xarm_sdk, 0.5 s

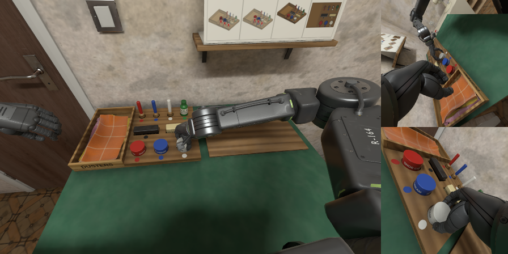R 480 -62 852, 0 0 -100, 92 38 0, 49, tips 14 11 105, 18 72 105, 3 72 105, -11 64 102, -24 67 92. L 455 300 1001, 28 -2 -96, 9 100 1, 19, tips 16 -28 105, 18 -60 105, 3 -60 105, -10 -61 102, -23 -62 92. Base. Head -12 46. Camera 132 -15 1300, 68 -14 -72, -20 -98 0
right.set_servo_cartesian([479.6, -62.0, 851.8, 179.9, 0.1, 112.6])
right.set_gripper_position(515)
right.move_thumb(13.8, 10.6, 104.5)
right.move_index(18.2, 72.2, 105.4)
right.move_middle(2.9, 71.7, 105.2)
right.move_ring(-10.8, 64.0, 102.4)
right.move_little(-23.6, 66.6, 91.6)
left.set_servo_cartesian([455.2, 299.8, 1001.0, 179.7, 16.2, 174.7])
left.set_gripper_position(200)
left.move_thumb(15.7, -28.3, 104.9)
left.move_index(17.9, -59.8, 105.4)
left.move_middle(3.3, -59.9, 105.1)
left.move_ring(-10.4, -60.6, 101.9)
left.move_little(-23.0, -62.1, 92.0)
base.move(0.0, 0.0, 0.0)
head.move(-11.6, 45.9)

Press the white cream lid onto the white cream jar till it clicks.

right.set_servo_cartesian([479.6, -62.2, 851.6, 180.0, 0.1, 112.6])
right.set_gripper_position(825)
right.move_thumb(12.7, -5.0, 104.6)
right.move_index(17.3, 85.7, 105.5)
right.move_middle(2.8, 86.0, 105.3)
right.move_ring(-10.9, 82.9, 102.4)
right.move_little(-23.8, 82.9, 88.7)
left.set_gripper_position(194)
left.move_thumb(15.8, -28.3, 104.9)
left.move_index(17.7, -59.6, 105.6)
left.move_middle(3.3, -59.7, 105.3)
left.move_little(-23.0, -62.2, 92.0)
